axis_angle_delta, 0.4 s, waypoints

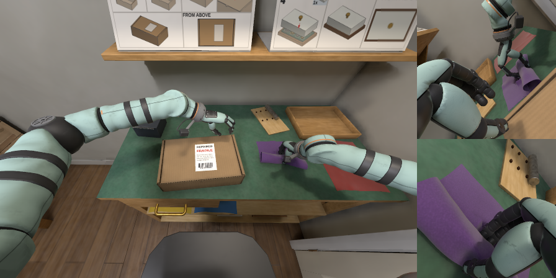R 463 -320 17, -7 -1 -100, 100 -3 -7, 24, tips 13 16 105, 17 53 105, 3 52 106. L 495 -62 144, 2 -39 -92, -3 92 -39, 29, tips 12 -19 104, 18 -60 105, 3 -60 105. Base. Head 0 43. Camera 154 -1 537, 62 0 -79, 0 -100 0

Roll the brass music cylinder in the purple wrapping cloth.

right position: 0.0 0.0 -0.1; gripper: 0.9; thumb: 0.2 2.5 -0.7; index: 0.0 -1.3 -0.5; middle: 0.0 -0.7 -0.3
left position: 0.0 0.0 0.0; rotation: -0.98 -0.22 0.00 0.1; gripper: 2.9; thumb: 0.0 -0.1 0.0; index: 0.0 0.1 0.0; middle: 0.0 0.0 0.0
base: 0.0 0.0 0.0
head: -0.1 0.0
